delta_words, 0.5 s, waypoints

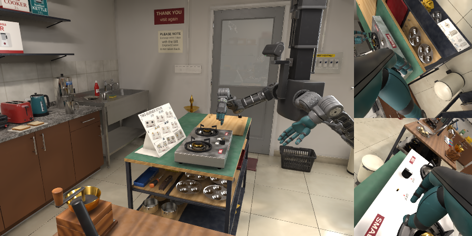R 314 465 1601, -3 100 -3, -30 -4 -95, 16, tips 15 25 124, 15 69 125, 6 43 74, -10 41 66. L 515 391 1020, -70 64 -31, 6 -38 -92, 96, tips 15 12 123, 21 -106 124, 4 -106 125, -13 -107 122. Base. Camera 1496, 0 26 97, 100 0 0

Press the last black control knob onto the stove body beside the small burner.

R right 65 down 5 away 185 cw 7 tipright 1 close 1t500500500i500499500m500500500r500500500 L right 0 tipaway 0 B500500500
